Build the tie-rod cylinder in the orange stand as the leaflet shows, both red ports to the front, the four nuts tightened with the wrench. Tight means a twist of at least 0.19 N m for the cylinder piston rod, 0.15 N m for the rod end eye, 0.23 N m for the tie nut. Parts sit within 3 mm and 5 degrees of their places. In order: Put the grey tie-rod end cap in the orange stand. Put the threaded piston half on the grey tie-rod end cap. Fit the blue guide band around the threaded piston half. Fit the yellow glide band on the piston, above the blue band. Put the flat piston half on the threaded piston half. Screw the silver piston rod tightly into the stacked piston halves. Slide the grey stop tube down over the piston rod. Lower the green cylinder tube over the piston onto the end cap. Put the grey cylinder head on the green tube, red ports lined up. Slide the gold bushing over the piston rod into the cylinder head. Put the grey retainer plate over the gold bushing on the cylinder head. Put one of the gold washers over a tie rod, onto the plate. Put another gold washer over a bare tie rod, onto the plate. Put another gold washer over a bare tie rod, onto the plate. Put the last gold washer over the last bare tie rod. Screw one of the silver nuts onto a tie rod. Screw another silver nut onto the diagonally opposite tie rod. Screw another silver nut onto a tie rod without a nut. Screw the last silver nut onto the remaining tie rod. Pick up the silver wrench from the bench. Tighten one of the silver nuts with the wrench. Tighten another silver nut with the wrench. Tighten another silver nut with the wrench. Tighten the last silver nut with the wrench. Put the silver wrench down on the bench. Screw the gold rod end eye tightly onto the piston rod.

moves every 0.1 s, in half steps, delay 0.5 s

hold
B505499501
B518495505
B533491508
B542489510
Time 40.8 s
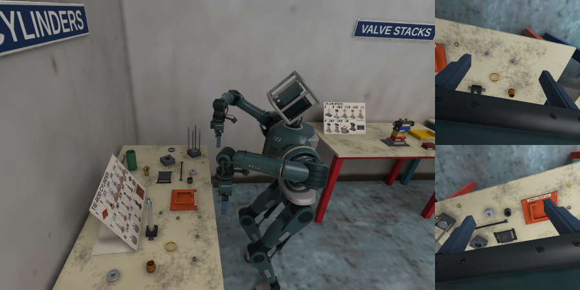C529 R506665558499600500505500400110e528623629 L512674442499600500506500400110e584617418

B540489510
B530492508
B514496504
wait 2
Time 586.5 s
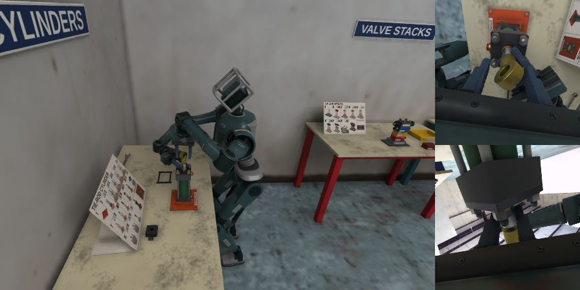C529 R463685522575517436565500576025e451670626 L463672523499600500400499496054e514643473

L501498502500388500500
L500500500500388500500e505488502
L498500501500388500500
L499498503502388499500
L501500502503396501500
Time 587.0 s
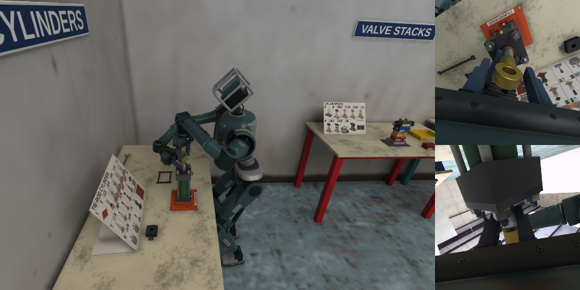C529 R463685522575517436565500576025e451670626 L463672523499600500456499410054e515640473

L500500500500434500500
hold
hold
L500500500500500500500
hold
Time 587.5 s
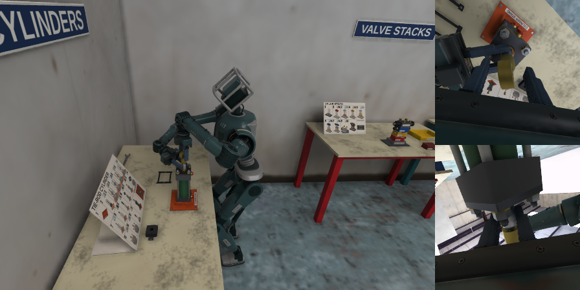C529 R463685522575516436565500576025e451670626 L463672523499600500565501424054e516638474

L500500500500500500494
hold
L500500500500500500494
L500500500500500500494e504494500
hold
L500500500500500500494
hold
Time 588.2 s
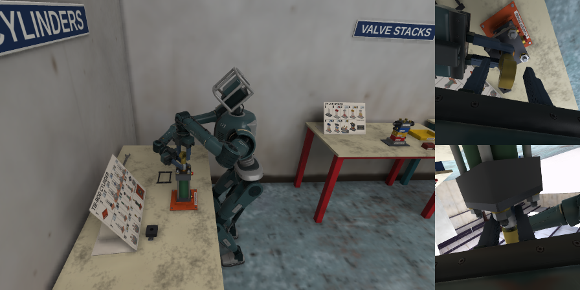C529 R463685522575516436565500576025e451670626 L463672523499600500579501438049e516637474

L500500500500500500494
hold
L500500500501500502494
hold
L500500500500500500494
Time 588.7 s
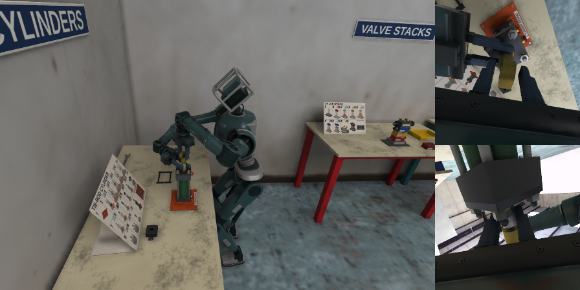C529 R463685522575516436565500576025e451670626 L463672523499600500579501438036e516637474

hold
L500500500500500500494
L502502499
L502502499500500500494
hold
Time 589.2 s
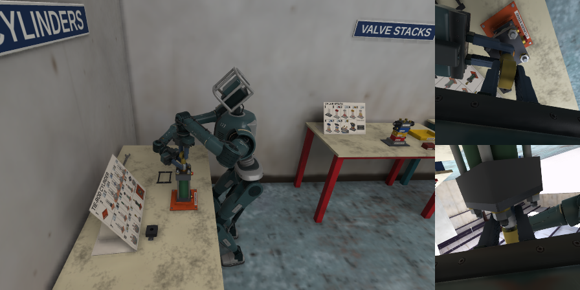C529 R463685522575517436565500576025e451670626 L463672523498600500579502438021e517637474

hold
L500502500500508500500
L502502499500548500500
L502504499500590500500
L501504497500610500500e496508500
L501504497500614500500
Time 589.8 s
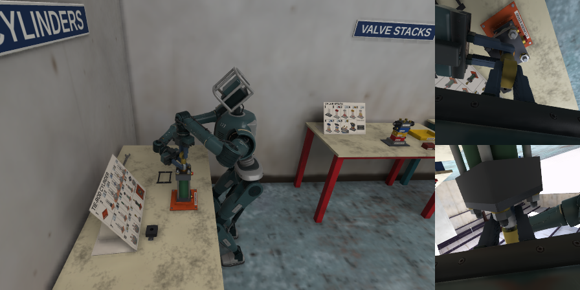C529 R463685522575517436565500576025e451670626 L463672523499600500579501438018e517637474

L502504499500612500500
L502504499500612500500
L500504500500614500500e499506498
L500502500500614500500
L500504500500612500500
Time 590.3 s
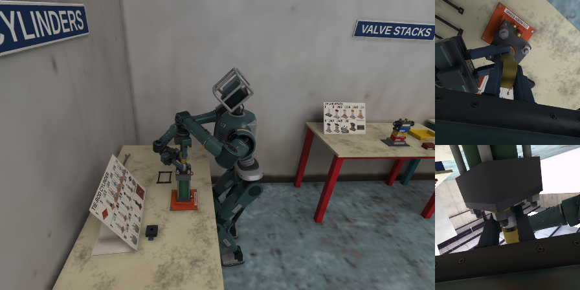C529 R463685522575517436565500576025e451670626 L463672523499600500533500406018e516638474

L500504500500612500500
L500504500500614500500e497508499
L500504500500614500500
L500502500500614500500
L500502500500614500500e497506499
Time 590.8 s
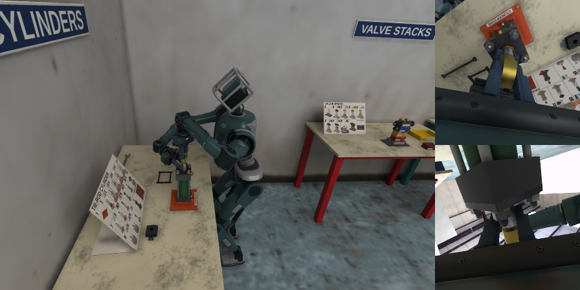C529 R463685522575517436565500576025e451670627 L463672523499600500426499433018e514641473

L500504500500614500500
L501504502500612500500
L501504502500612500500
L503504501500614500500e497508499
L503502501500614500500
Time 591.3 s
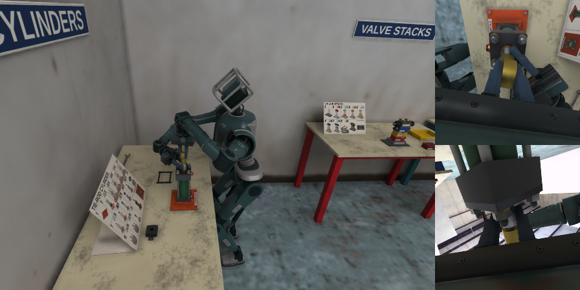C529 R463685522575517436565500576025e451670627 L462672523499600500406499533018e513643473

L503502501500614500500
L503504501500614500500e497510499
L503504501500606500500
L502502499500566500500
hold
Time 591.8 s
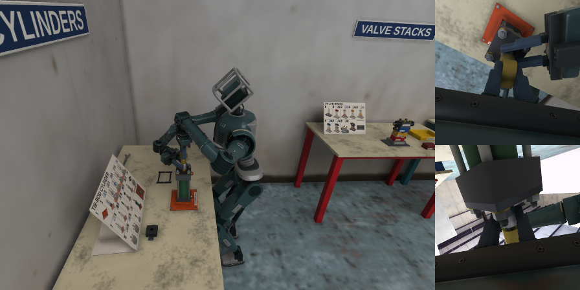C529 R463685522575517436565500576025e451670626 L462672523499600500483500599018e511646473

hold
hold
L502502499500500500536
hold
hold
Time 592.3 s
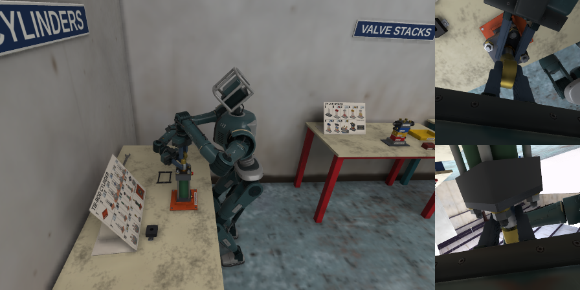C529 R463685522575517436565500576025e451670626 L462672523499600500561501579018e510648473

hold
hold
hold
hold
hold
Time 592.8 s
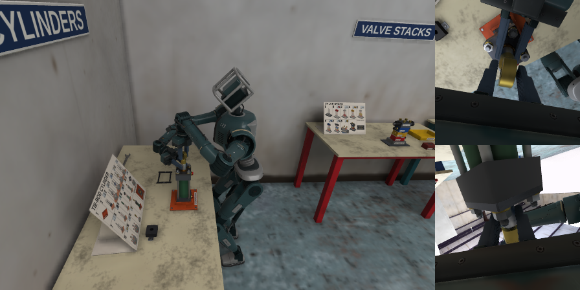C529 R463685522575516436565500576025e451670627 L462672523499600500562501579039e510648473

L500500500500474500500
L500500500500430500500e506490500
L500500500500398500500
L499500498500388500500
L499502498500388500500
L502500499500388500500e508490499
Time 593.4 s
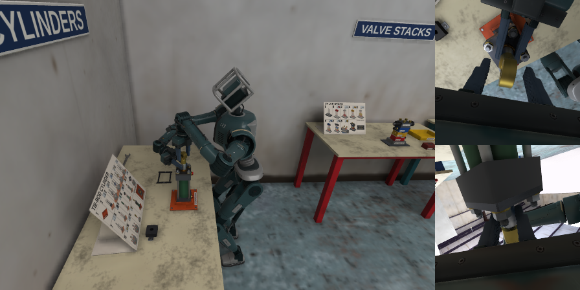C529 R463685522575516436565500576025e451670627 L462672523499600500555501583054e510648473

L502500499500388500500
L502500499502388499500
L500500500502388499500e506492500
L500500500500386500500
L502498499500386500500
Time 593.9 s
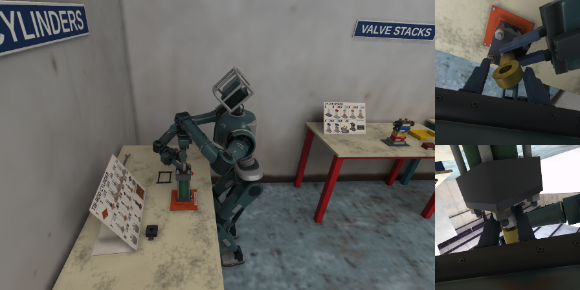C529 R463685522575516436565500576025e451670627 L462673523499600499458500591054e512645473

L502500499500388500500e507490501
L500500500500388500500
L501500502500388500500
L501500502502388499500e506490500
L501500502502388499500
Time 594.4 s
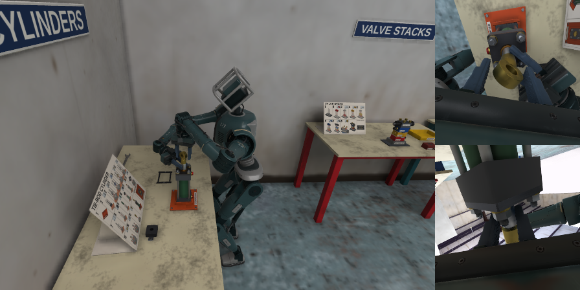C529 R463685522575517436565500576025e451670626 L463673523499600500401499516054e513644473

L500500500500388500500
L500500500500388500500e507490501
L501500502500388500500
L501500502500388500500
L498500501500388500500e505488502
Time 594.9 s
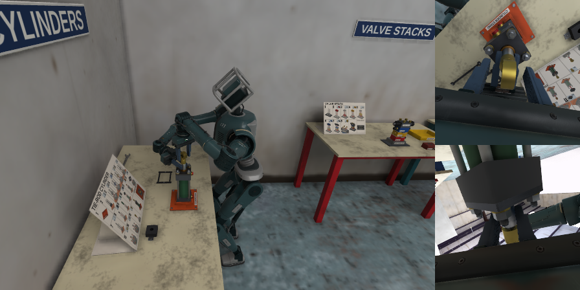C529 R463685522575516436565500576025e451670626 L463672523499600500447500415054e515641473

L498498501502388499500
L500500500502412499500
L500500500500458500500
L500500500
hold
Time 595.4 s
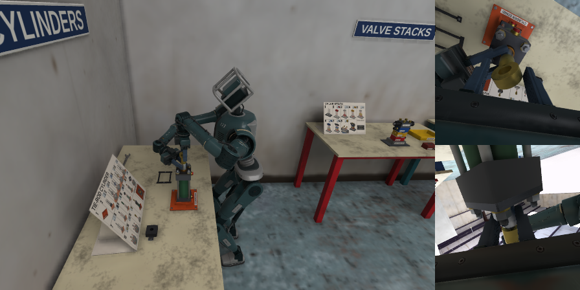C529 R463685522575516436565500576025e451670626 L463673523499600500549500413054e516638474

hold
L500500500500500500494
hold
hold
L500500500500500500494
hold
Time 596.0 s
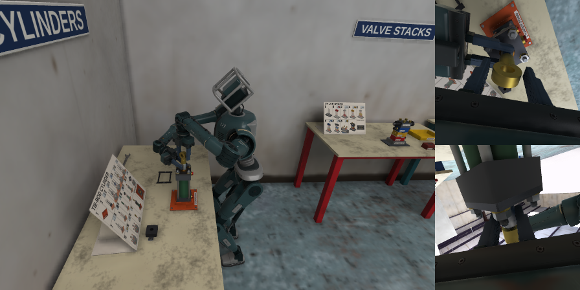C529 R463685522575516436565500576025e451670626 L463672523499600500579501438054e516637474

L502500499500500500494
hold
L502500499500500500494
L502500499500526500500
L502500499500572500500
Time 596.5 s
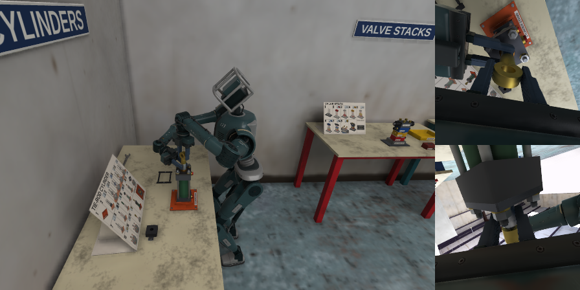C529 R463685522575517436565500576025e451670626 L463672523499600500579501439042e516637474

L502500499500602500500e499506498
L502500499500612500500
L502500499500614500500
L502500499500612500500e497510497
L502500499500612500500
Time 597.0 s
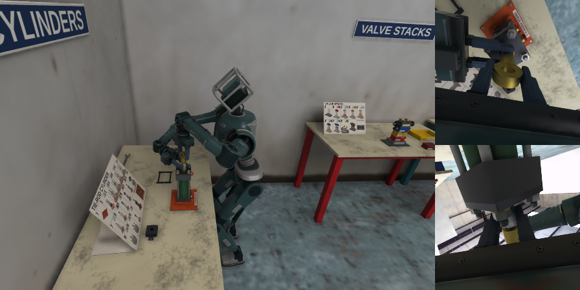C529 R463685522575517436565500576025e451670626 L463672523499600500561501421041e516638474

L500500500500612500500
L500500500500612500500e497506499
L500500500500614500500
L502500499500614500500
L500500500500612500500e497508499
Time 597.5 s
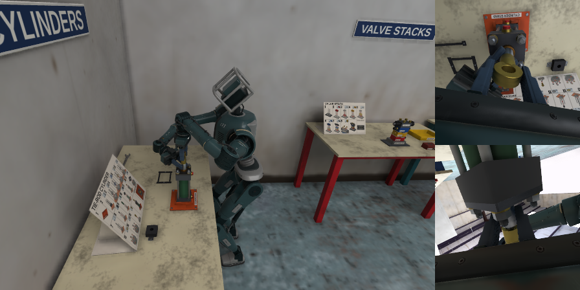C529 R463685522575517436565500576025e451670627 L463673523499600500470499404041e515640473

L500500500500612500500
L500500500500614500500
L500500500500614500500e497506499
L501500502500612500500
L501500502500612500500
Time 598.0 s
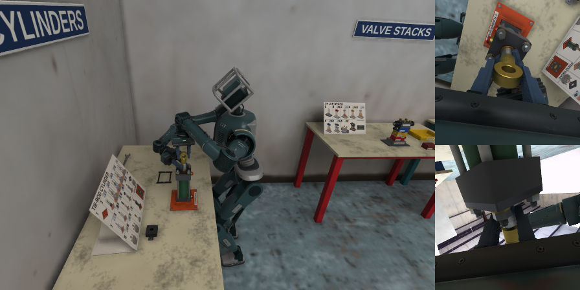C529 R463685522575517436565500576025e451670627 L462673523499600500402499481041e514643473

L503500501500614500500
L503500501500614500500e497506499
L503500501500612500500
L503500501500612500500
L503500501500614500500e497508499
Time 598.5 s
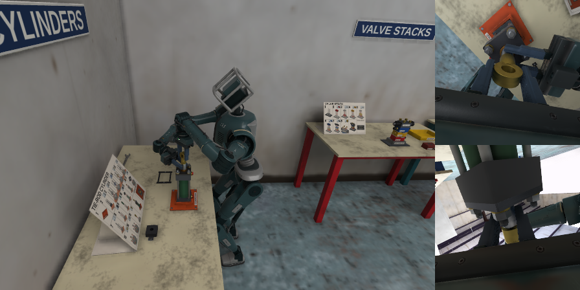C529 R463685522575517436565500576025e451670627 L462673523499600500444499583041e512645473

L502500499500588500500
L502500499500542500500
hold
hold
L502500499500498500513
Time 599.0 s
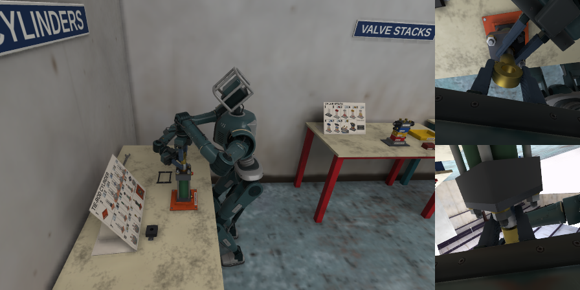C529 R463685522575517436565500576025e451670626 L462673523499600500547501588041e510647473

hold
hold
hold
L500500500500492500500
L500500500500452500500
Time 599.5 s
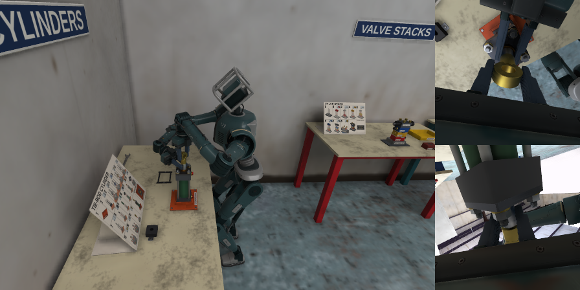C529 R463685522575517436565500576025e451670626 L462673523499600500562501578041e510648473

L500500500500410500500e504492500
L499500498500392500500
L499500498500388500500
L500500500500388500500e506490500
L500500500500388500500
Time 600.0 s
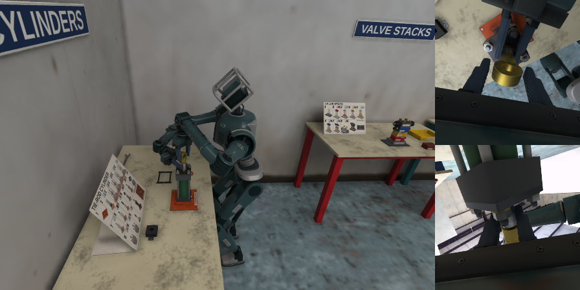C529 R463685522575516436565500576025e451670626 L462673523499600500549501587054e510648473

L500500500500388500500
L502500499500386500500e508492499
L502500499500386500500
L502500499500388500500
L500500500502388499500e510490498
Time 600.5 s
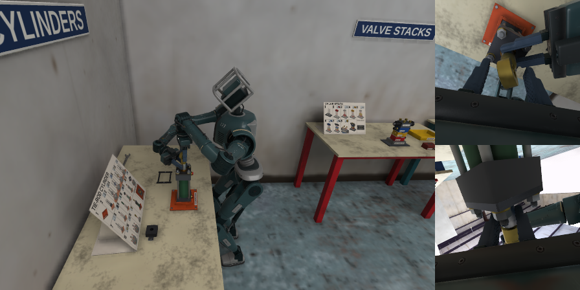C529 R463685522575516436565500576025e451670626 L462673523499600500458500591054e512646473

L500500500503388501500
L500498500500388500500
L501500502500388500500
L501500502500388500500e507488501
L502500499500388500500
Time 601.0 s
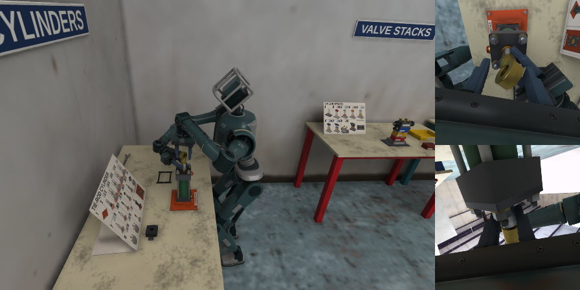C529 R463685522575516436565500576025e451670626 L463673523499600500400499496054e514643473

L500498500502388499500
L501500502502388499500
L501500502500388500500e505488502
L501500502500388500500
L498500501500386500500
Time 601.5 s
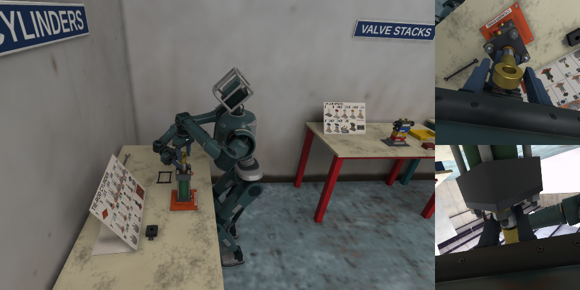C529 R463685522575517436565500576025e451670626 L463673523499600500456499410054e515641473

L498500501502394499500e505488502
L500500500502436499500
L500500500500478500500
hold
hold
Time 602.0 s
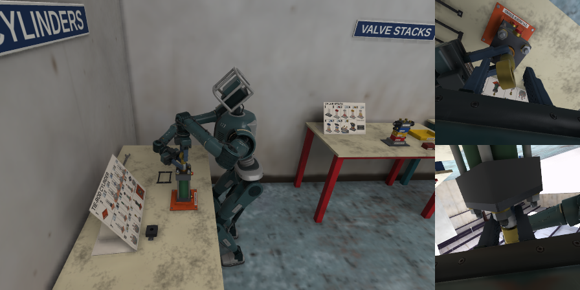C529 R463685522575516436565500576025e451670626 L463673523499600500558500418054e516638474

L500500500500502500494
hold
L500500500500500500494
hold
L500500500500500500494
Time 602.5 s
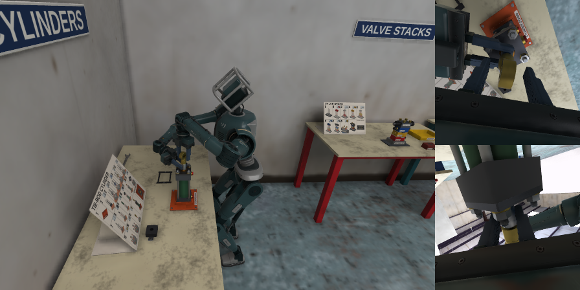C529 R463685522575516436565500576025e451670626 L463673523499600500579501438054e516637474

hold
L500500500500500500494
hold
L501500502500500500494
hold
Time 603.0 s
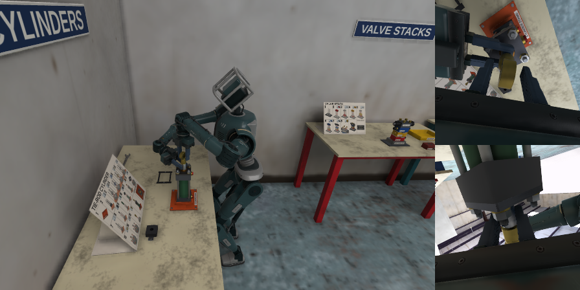C529 R463685522575516436565500576025e451670626 L463673523499600500579501438038e516637474

L500500500500500500494
hold
L502500499500500500494
hold
L501502497500508500494
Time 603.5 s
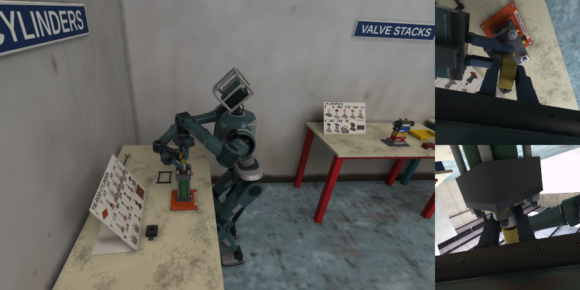C529 R463685522575516436565500576025e451670626 L463673523499600500579501438026e516637474

L501502497500548500500
L501502497500590500500
L502502499500608500500e497508499
L502502499500612500500
L500502500500614500500
